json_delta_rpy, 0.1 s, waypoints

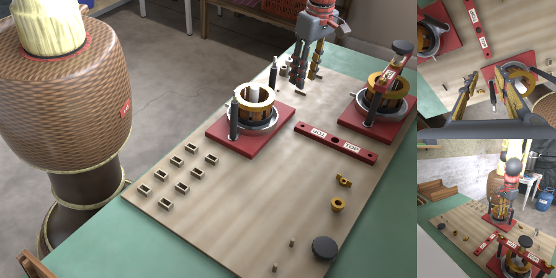R 680 125 937, -1 0 -100, -64 -77 1, 43. Camera 662 -780 1530, -19 70 -69, 96 26 0

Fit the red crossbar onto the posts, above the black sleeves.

{"arm": {"position": {"x": 66.0, "y": -37.7, "z": -62.1}, "rotation": {"roll": 0.2, "pitch": -0.3, "yaw": 11.2}}}
